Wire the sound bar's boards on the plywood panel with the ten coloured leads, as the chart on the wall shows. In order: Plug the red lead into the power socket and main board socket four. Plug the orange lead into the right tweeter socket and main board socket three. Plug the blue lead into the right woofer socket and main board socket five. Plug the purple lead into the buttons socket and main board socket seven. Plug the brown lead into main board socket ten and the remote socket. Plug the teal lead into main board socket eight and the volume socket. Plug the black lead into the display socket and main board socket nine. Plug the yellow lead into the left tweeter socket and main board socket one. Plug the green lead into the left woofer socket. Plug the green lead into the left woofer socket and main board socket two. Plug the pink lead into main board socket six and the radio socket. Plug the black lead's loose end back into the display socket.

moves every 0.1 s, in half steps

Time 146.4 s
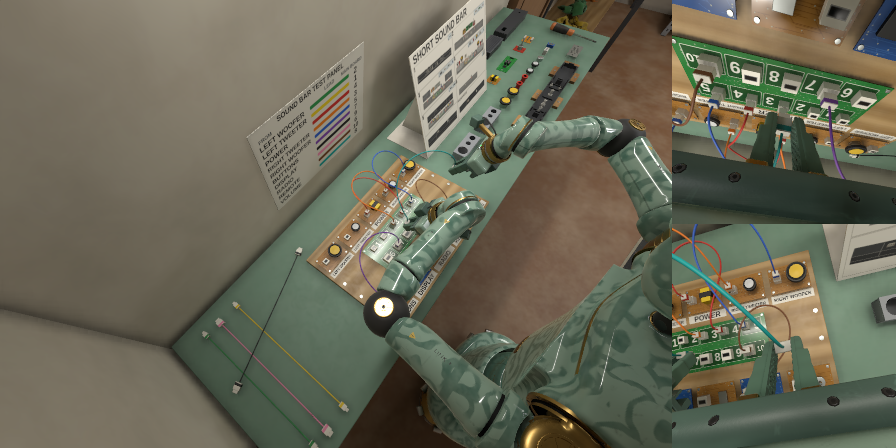C560 R574678393460586532563500578017e665649388 L541699358459585533437500422017e516657286

L514538489500498498500
L510522492
L505512495
hold
hold
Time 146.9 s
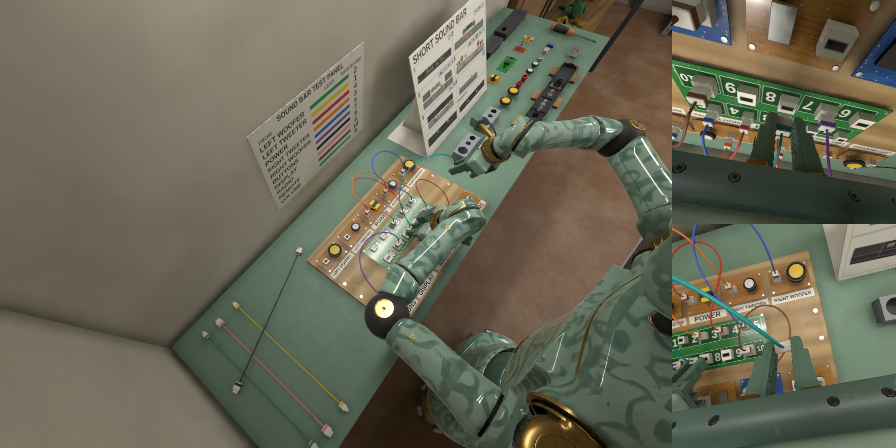C560 R574678393460586532563500578017e665649388 L543703357460586533438501422017e517661285

L500500498
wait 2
L500502498
L498506498
L498512498
L498514498
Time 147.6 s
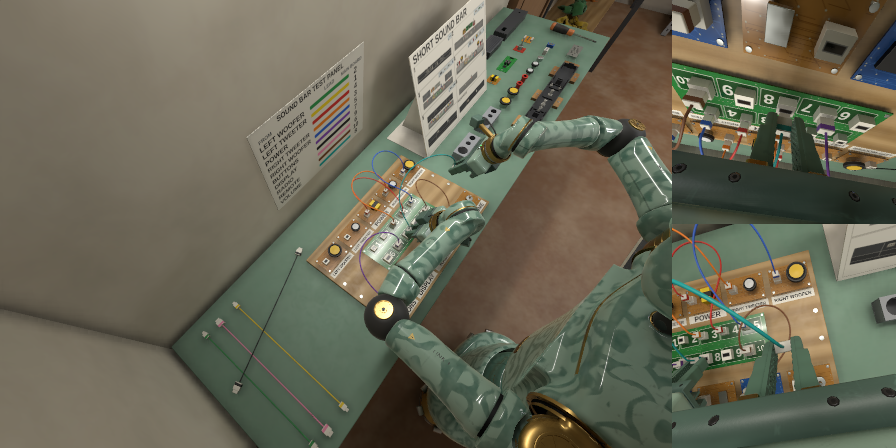C560 R574678393460586532563500578017e665649388 L542705357460586533438501422017e517662285

L498516500
L498518500
L498522502
L498526502
L498520502498500500500
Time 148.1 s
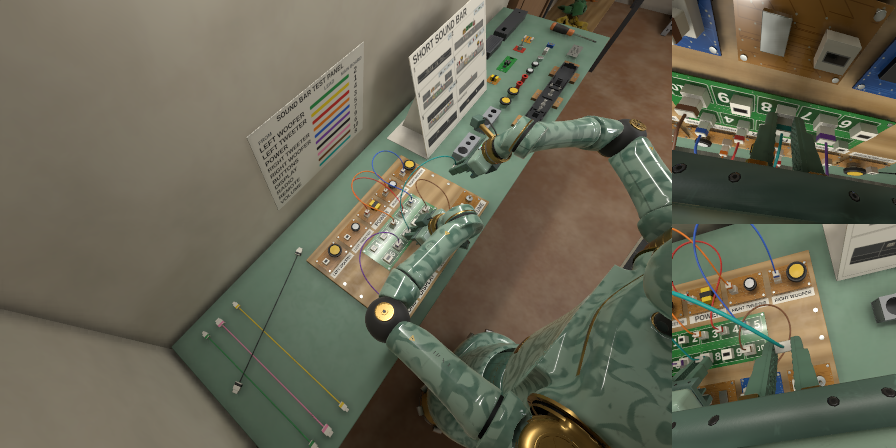C560 R574678392460586532563500578017e665649388 L542708357459585533438501422017e517664284

L498514500
R500500502 L500508500
L500502498
L500500498
hold
